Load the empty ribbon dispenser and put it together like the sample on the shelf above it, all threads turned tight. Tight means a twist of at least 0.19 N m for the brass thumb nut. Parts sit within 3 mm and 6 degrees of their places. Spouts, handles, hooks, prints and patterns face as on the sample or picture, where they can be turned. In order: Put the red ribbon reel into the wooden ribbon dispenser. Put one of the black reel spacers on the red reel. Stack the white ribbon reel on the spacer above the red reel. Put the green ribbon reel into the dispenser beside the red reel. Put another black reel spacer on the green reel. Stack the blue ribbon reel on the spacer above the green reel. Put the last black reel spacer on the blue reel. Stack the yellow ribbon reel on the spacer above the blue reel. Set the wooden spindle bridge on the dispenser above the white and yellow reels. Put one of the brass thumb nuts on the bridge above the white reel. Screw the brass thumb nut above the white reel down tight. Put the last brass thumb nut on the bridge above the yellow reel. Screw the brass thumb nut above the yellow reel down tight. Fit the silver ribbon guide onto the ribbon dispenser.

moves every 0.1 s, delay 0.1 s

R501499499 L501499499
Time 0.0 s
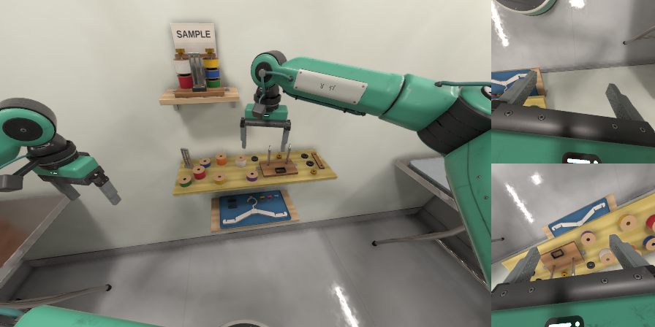C539 R514573361500600500401500512110e596530317 L402587321500600500401500512110e341564259 E507539

R502499492
R504499482
R506499470
R507499460
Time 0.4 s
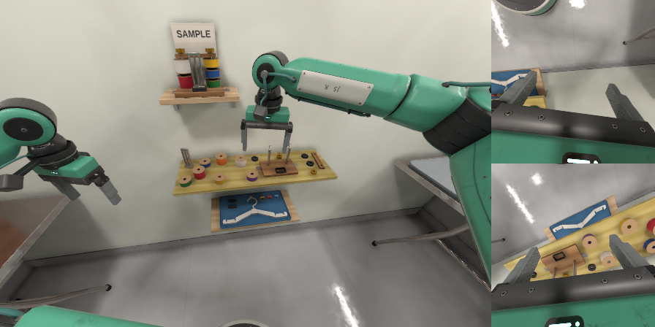C539 R515573354500600500401500512110e600529315 L403587321500600500401500512110e341564259 E507539

R507499456
R507499458
R505499466e511496493
R504500474e508496494
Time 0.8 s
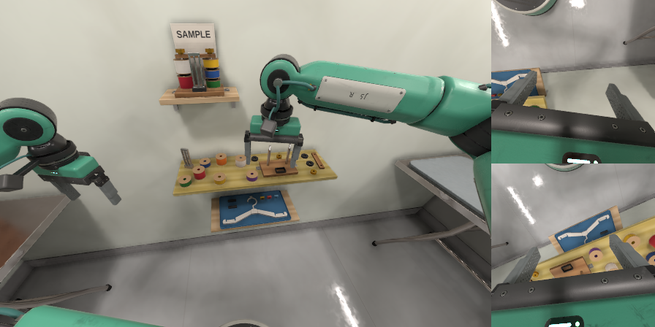C539 R517573339500600501401500512110e606529312 L402587321500600500401500512110e341564259 E507539

R503500484
hold
hold
R501499499
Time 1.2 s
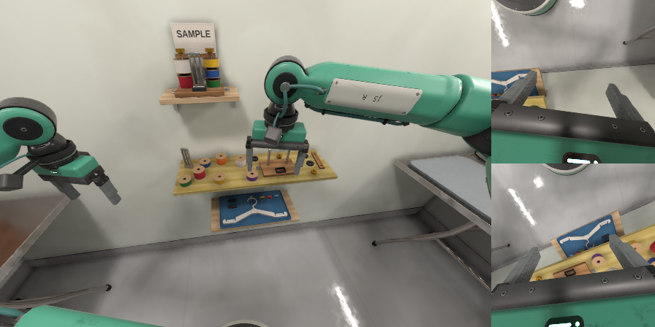C539 R518572334500600500401500512110e608527310 L402586321500600500401500512110e341564259 E507539

hold
hold
R502498497
hold
hold
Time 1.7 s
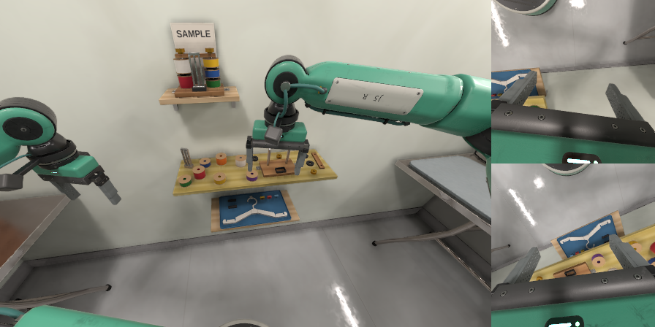C539 R518572334500600500401500512110e608527310 L402586321500600500401500512110e341564259 E507539

hold
B501501502
B506505512
B515513528
R498500501 B524521545
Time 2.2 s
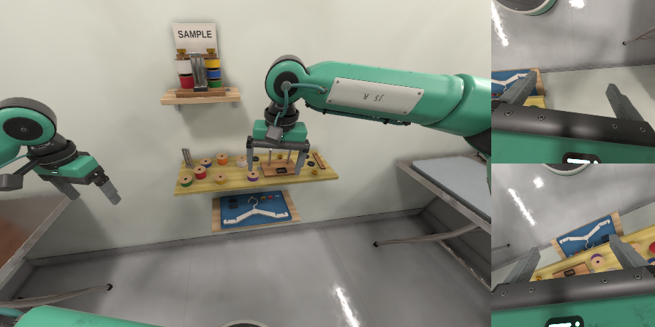C539 R518572334500600500401500512110e608527311 L402586321500600500401500512110e340564260 E507539

B530527556
B532530560
B531528557
B524522546
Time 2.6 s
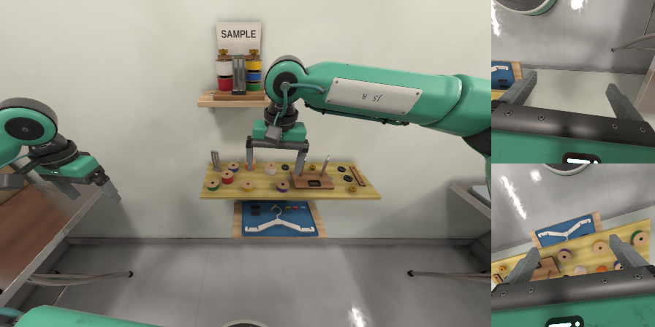C539 R518573334500600500401500512110e606527313 L402587321500600499401500512110e339564257 E507539

B516514532
B506506513
hold
hold
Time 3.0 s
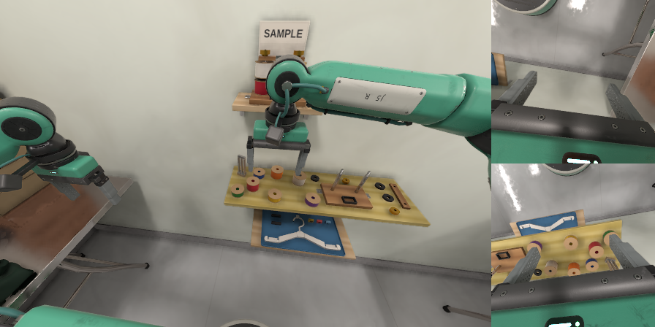C539 R519572333500600500401500512110e610527309 L403586320500600500401500512110e342564259 E507539

hold
hold
hold
hold
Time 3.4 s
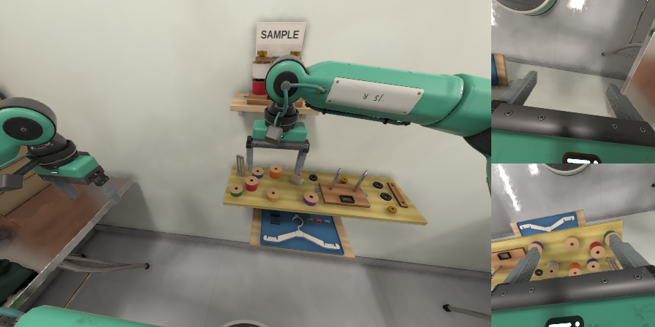C539 R518572334500600500401500512110e608527310 L402587321500600500401500512110e341564259 E507539

hold
E497500
E479500
E449499
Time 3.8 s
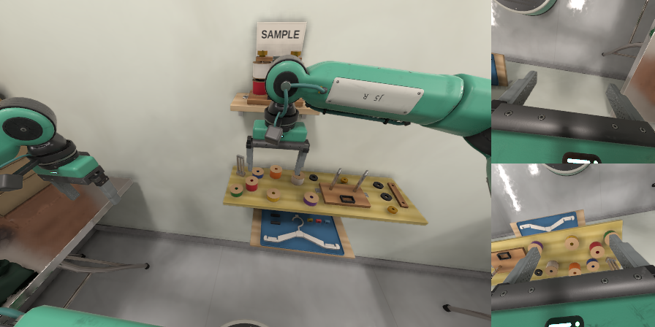C539 R517572334500600500401500511110e608527311 L402586320500600500401500511110e341564258 E507539

E419498
E404498
E411498
L501499499 E438499
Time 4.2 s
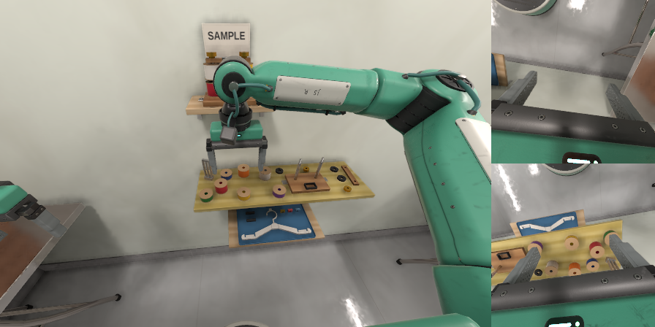C539 R489572334500600500401500484110e582527337 L381587290500600500401500484110e339564214 E491538

hold
hold
hold
hold
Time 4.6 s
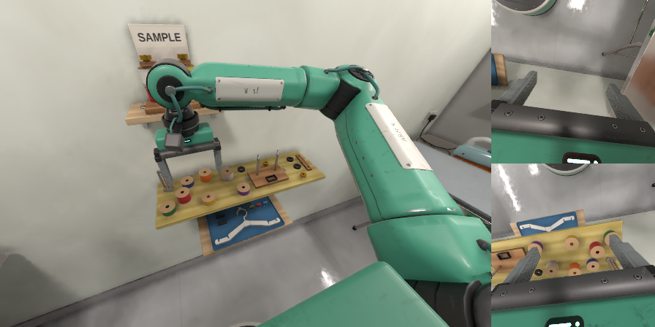C538 R467572330500600500407500464110e558527352 L371587264500600500407500464110e347564180 E479538

hold
hold
R501499499500521500460
R501499499500543500460
R501499499500550500460e502485494
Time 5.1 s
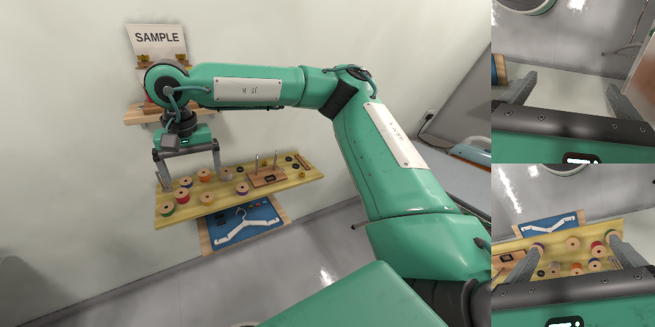C538 R467572329500600500401500484097e558525351 L371587263500600500407500463110e347564180 E479538

R501500499500550500477
R502499500500551500500
R502499500500552500500e502484493
R502499499500552500500
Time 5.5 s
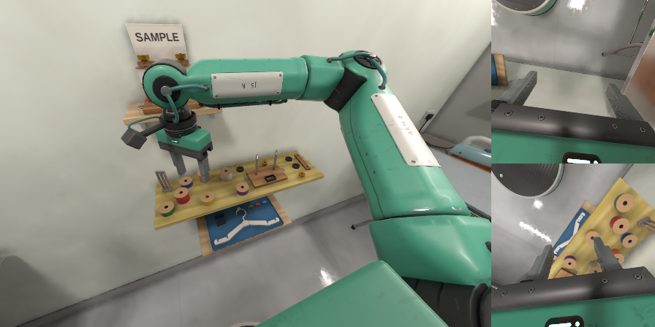C538 R467572330500600500418501557063e559518348 L371586263500600500407500463110e347564180 E479538

R501499499501551500500
R501499499501551500500
R501499499500551500500e500483490
R502499499500551500500
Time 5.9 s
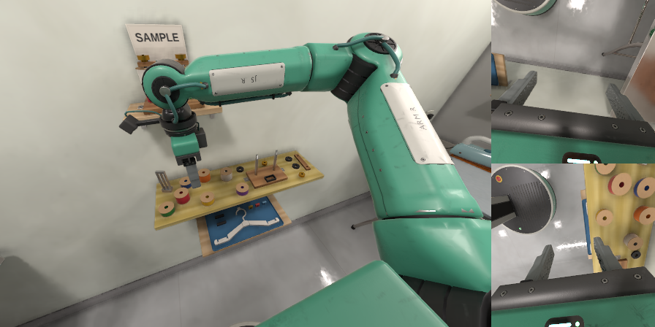C538 R467572329500600500470500596063e559513345 L371587263500600500407500463110e347564180 E479538

R500500499501548501500
R494504496501532501500
R488509494502514501500
R485516496504510501500e480495497
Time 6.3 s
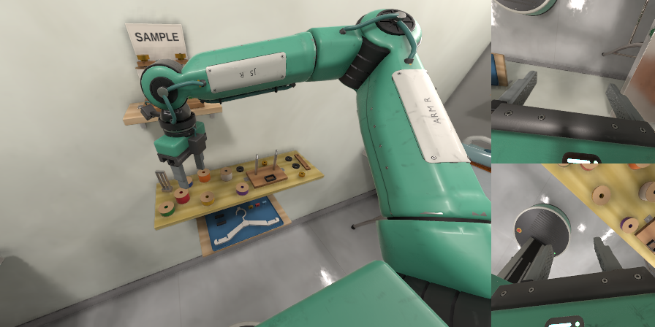C538 R466573329500600501534500594063e558506342 L371586263500600500407500463110e346564180 E479538

R485523499507513502500
R486525503508515503500
R487525506508516503500
R487523509507515504500
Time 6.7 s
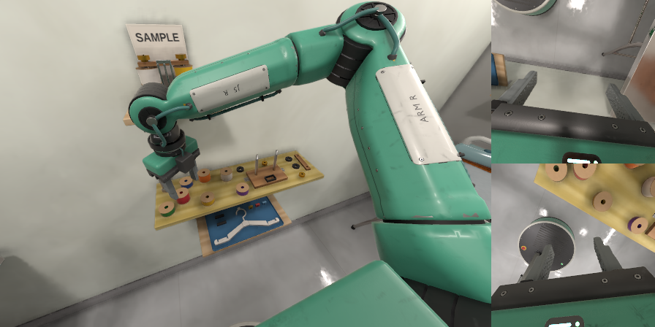C538 R458584329498599511554492584063e547504340 L371587263500600500407500463110e347564180 E479538

R486523511508515505500
R487522513508515505500
R487521515508515505500
R487520517507515506500
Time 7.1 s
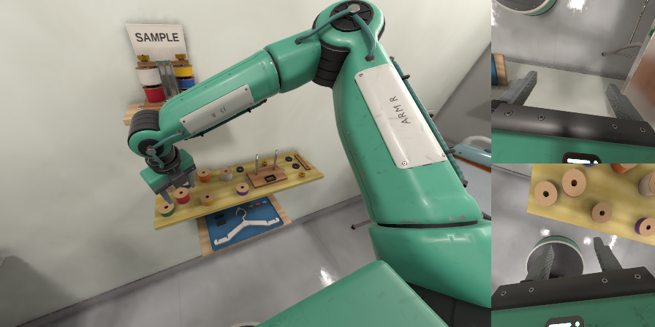C538 R452594334495597523572488568063e539505338 L371587263500600500407500463110e347564180 E479538

R488519519507516507500
R489518521507516507500e480503496
R489516521507515507500
R489515522507514507500
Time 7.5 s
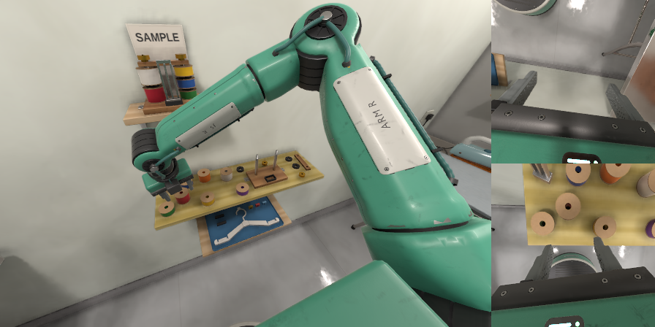C538 R446603343493594534587489548063e531506337 L371587263500600500407500463110e347564180 E479538

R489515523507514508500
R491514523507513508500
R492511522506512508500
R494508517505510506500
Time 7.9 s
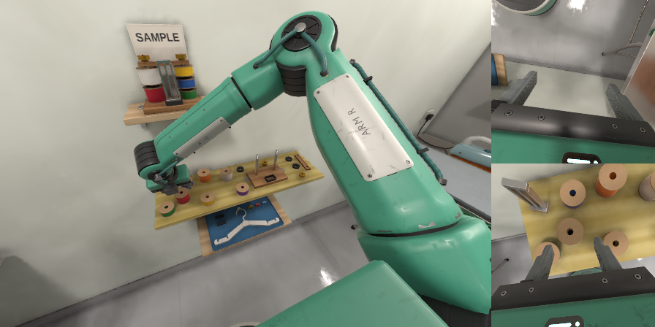C538 R441609353491589544596496529063e525510337 L371587263500600500407500463110e347564180 E479538

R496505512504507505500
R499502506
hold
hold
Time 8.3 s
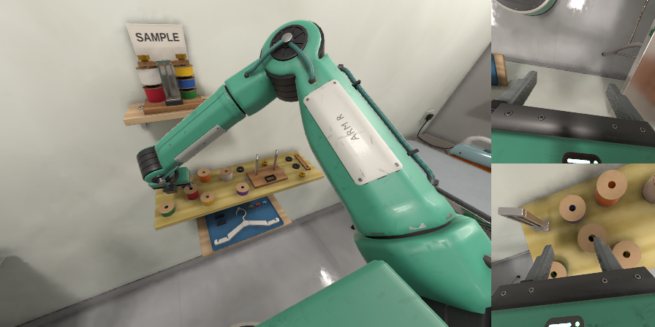C538 R439611357489587549598500521063e523511337 L371587263500600500407500463110e347564180 E479538

hold
R507491503
R513485507500498500500
R521490513500493500500e525493505
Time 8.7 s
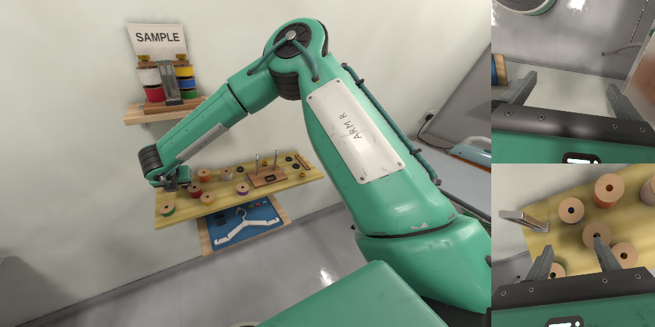C538 R441609359489586549598500521063e524510337 L372587263500600500407500463110e347564180 E479538

R525501515500489500500e530500510
R521508513500489500500e529511516
R513511508500492500500e522519517
R506507503500495500500e511515511
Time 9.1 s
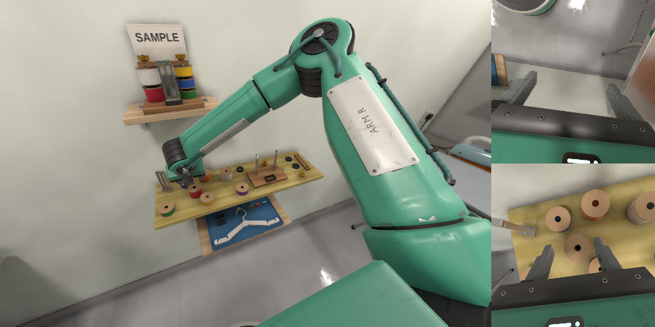C538 R449610364483587547594500535063e536510341 L371586263500600500407500463110e347564180 E479538

hold
hold
R501499499
R501501500
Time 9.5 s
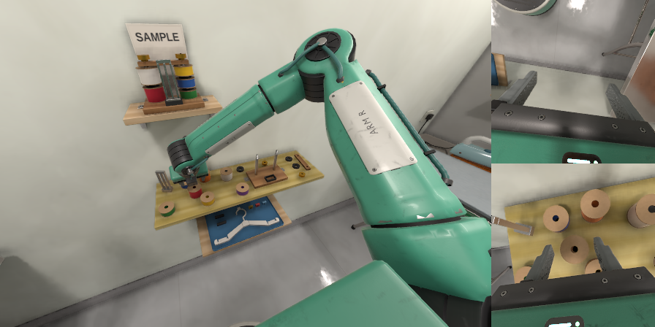C538 R450611365481587546593500537063e539513343 L371586263500600500407500463110e347564180 E479538

R501508500
R500516498
R500522498
R501523499e495522510
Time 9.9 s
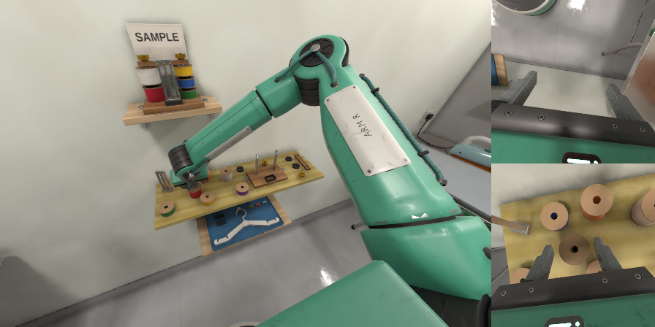C538 R449617364481587546593500537063e537517345 L371586263500600500407500463110e347564180 E479538

R501521500e500526512
R502516500e500521509
R502508499
hold
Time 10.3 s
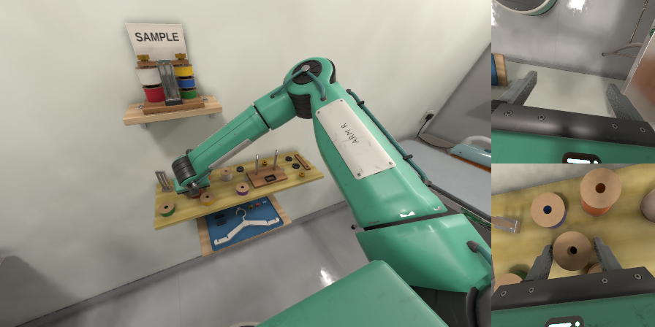C538 R449625364481587546593500537063e537524348 L371587263500600500407500463110e347564179 E479538

hold
hold
R501499500500500500486
hold
hold
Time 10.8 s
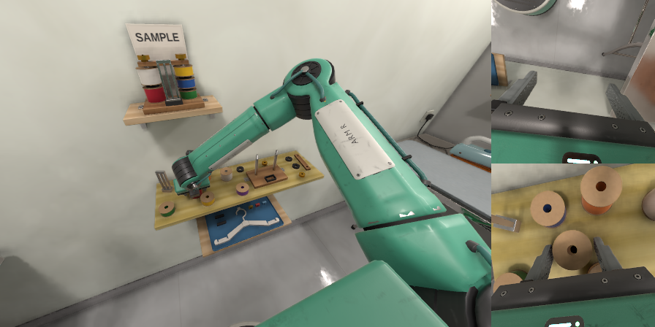C538 R449625364481587546593500537063e537525348 L371587263500600500407500463110e347564180 E479538

hold
R501497499
R501487499
R504475498
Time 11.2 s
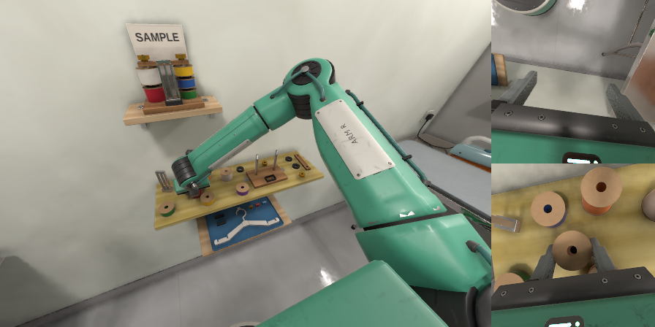C538 R449623364481587546593500537052e538524348 L371587263500600500407500463110e347564180 E479538

R517467495
R531466492e532476494
R541469494e541476493
R546474499e547482493
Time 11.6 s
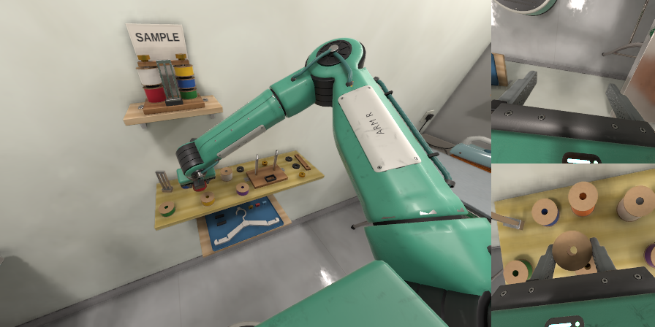C538 R460609362481586547593500537052e551514346 L371587263500600500407500463110e347564180 E479538

R548477504e551487493
R548478507e554493493
R548480509e559507496
R548481511e560512494
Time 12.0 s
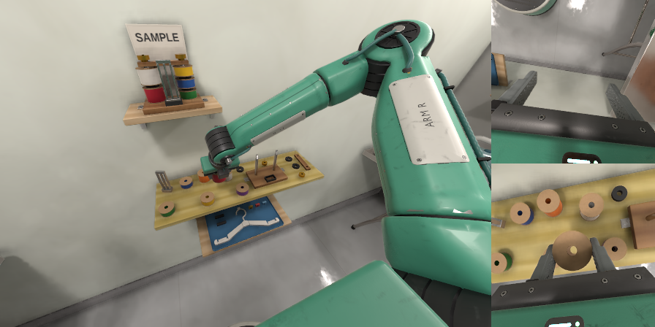C538 R480600365481586547593500537052e575511343 L371587263500600500407500463110e347564180 E479538

R548482514
R547482516e557518489
R545483520
R543486525
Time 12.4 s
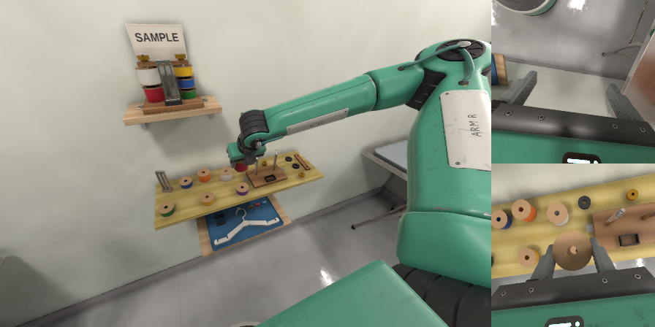C538 R498593371481587547593500537052e595516339 L371587263500600500407500463110e346564180 E479538

R536489531
R527493534
R514498530500500500500
R504501524e497501503
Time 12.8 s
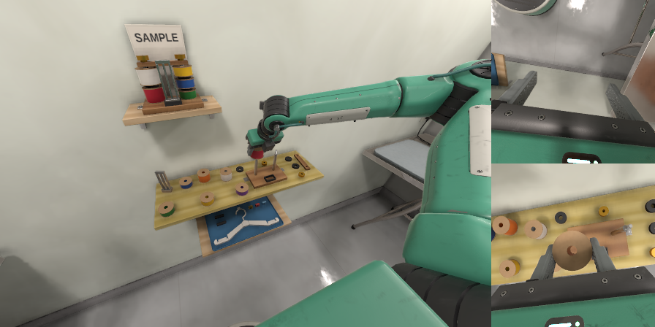C538 R511589385482587546593500537052e609523334 L371587263500600500407500463110e346564180 E479538

R499500513
R499499503
hold
hold
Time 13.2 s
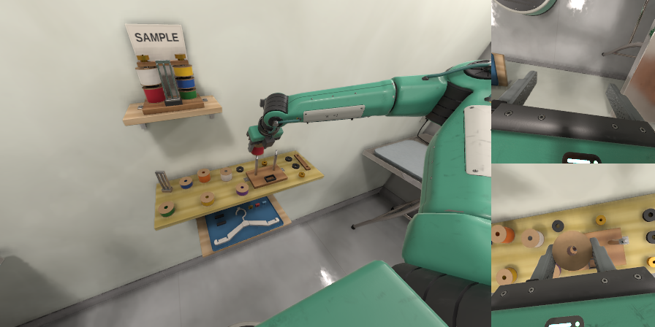C538 R511590390482587546593500537052e609523335 L371587263500600500407500463110e347564180 E479538

R501505500e500509504
R500512500e501517507
R500518500
R501520500
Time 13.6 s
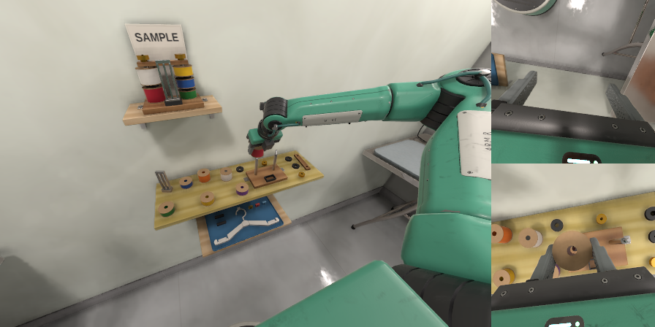C538 R511593390482587546593500537052e609527336 L371587263500600500407500463110e346564180 E479538

R501524499
R501529499
R501535499
R501536499
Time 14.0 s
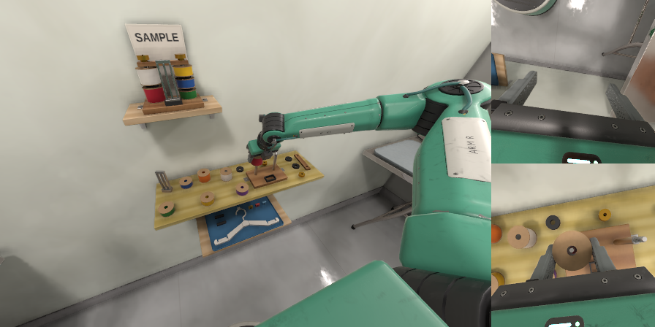C538 R511607390482587546593500537052e608533339 L371587263500600500407500463110e346564180 E479538

R501532499
R501527499e498520507
R501520499
R501512499
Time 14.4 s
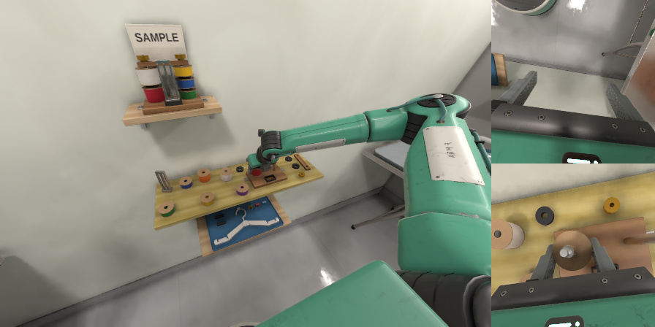C538 R511620390482587546593500537052e607541342 L371587263500600500407500463110e346564180 E479538

R501505499
hold
hold
R501500499500500501510
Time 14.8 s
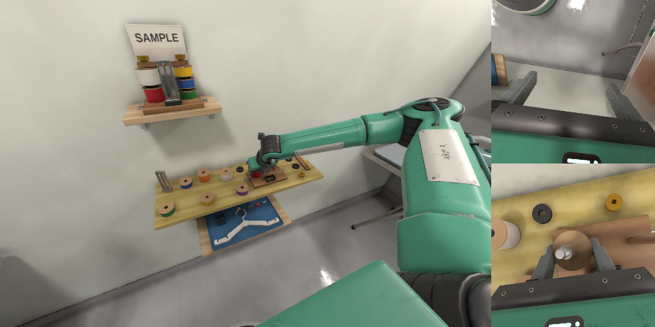C538 R511621390481587546593500537052e607542342 L371587263500600500407500463110e346564180 E479538

hold
hold
hold
R501492499
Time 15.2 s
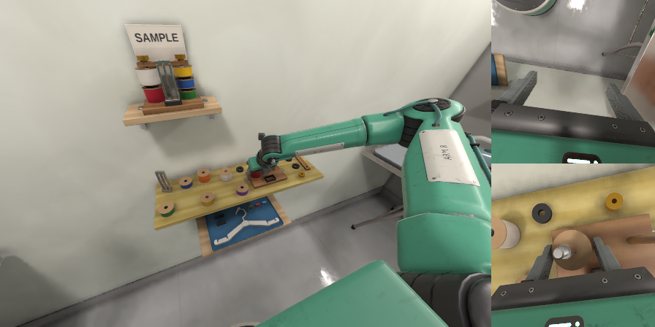C538 R511621390481587546593501537062e607542342 L371587263500600500407500463110e346564180 E479538

R501481499
R501468500500503500500
R500457501500506499500e498480496
R496453503500508499500e490477499
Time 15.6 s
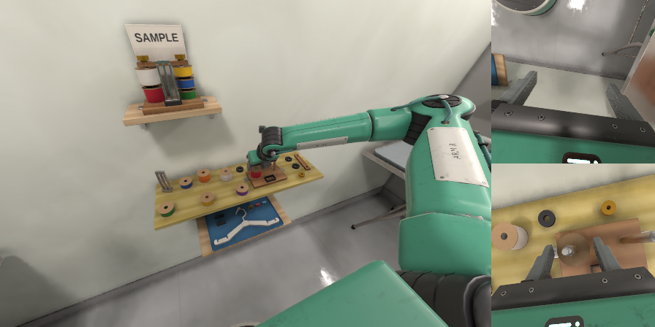C538 R511609390483587547594500533062e608537340 L371587263500600500407500463110e346564180 E479538

R489453508500510500500e482477503
R481469515499511500500e471482510
R472494521499511500500e458491517
R470515523500511500500
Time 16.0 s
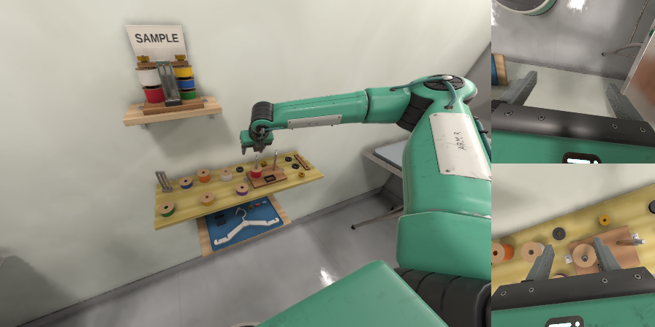C538 R503596397491587548598501518062e596529344 L371587264500600500407500463110e346564180 E479538

R474527520501510500500
R483528513501508500500
R490525507501506500500
R496516504501504500500
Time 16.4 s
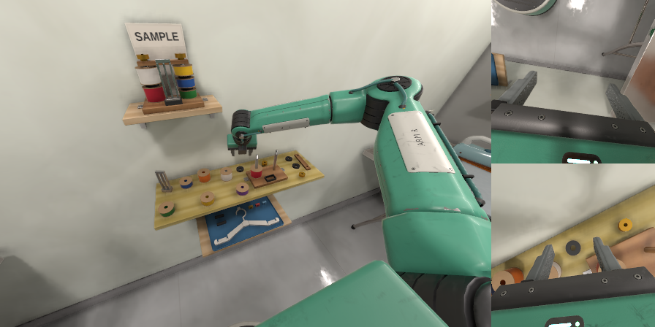C538 R494608403497587550600500505062e583533350 L371586263500600500407500463110e347564179 E479538

R499507501
hold
hold
R501509499500500500484
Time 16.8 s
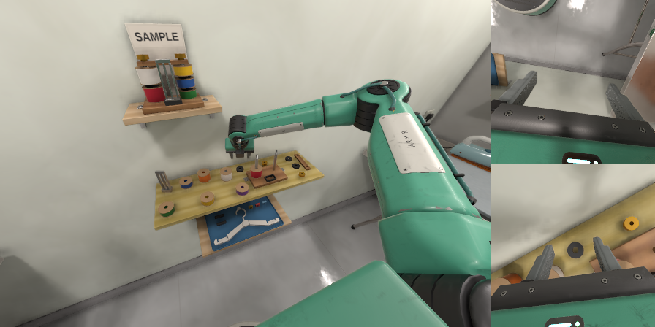C538 R494610403498587550600500504062e581534351 L371586263500600500407500463110e347564180 E479538

R500520498e494508504
R500528499e493512505
R500529499e493513505
R501525499e495513504
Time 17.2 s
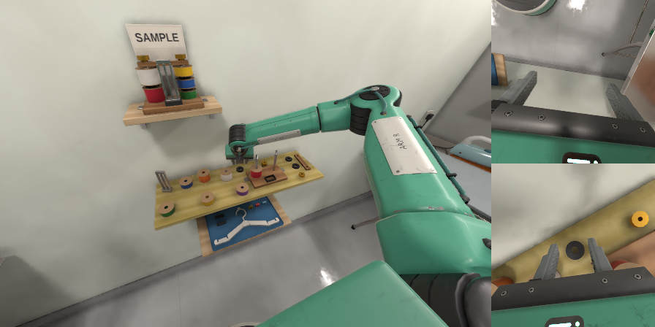C538 R493621403498587550600500504046e579539353 L371587263500600500407500463110e347564180 E479538

R501519499e496510503
R501511499
hold
hold
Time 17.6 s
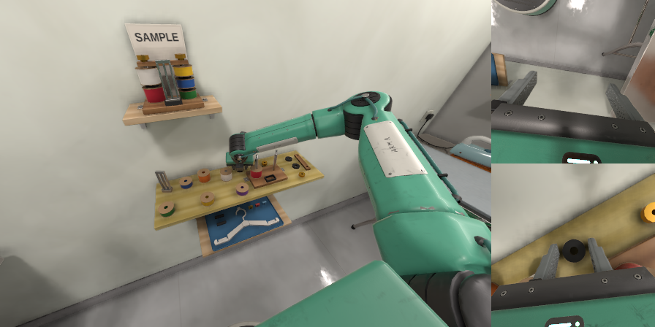C538 R493626403498587550600500504046e578542353 L371587263500600500407500463110e347564180 E479538

hold
R502499499500500501487
hold
hold
hold
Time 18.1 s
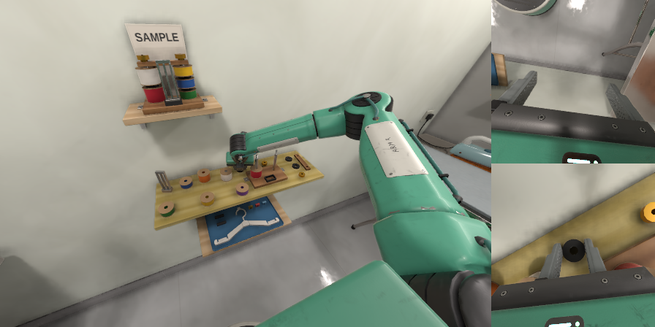C538 R493626403497587550600501504035e578542353 L371587263500600500407500463110e346564180 E479538

R500493501
R499483503500500500497
R499471504500498500500
R500461504500494500500
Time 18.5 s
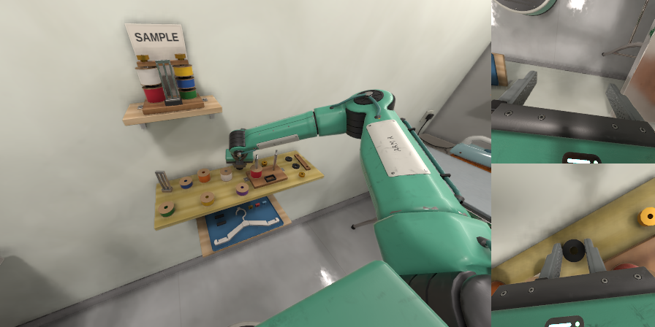C538 R493622404498587550600500504035e579540353 L371587263500600500407500463110e347564180 E479538

R504455501500491500500e512481492
R510454497500489500500e522479488
R517456490500488500500
R524462483500489500500
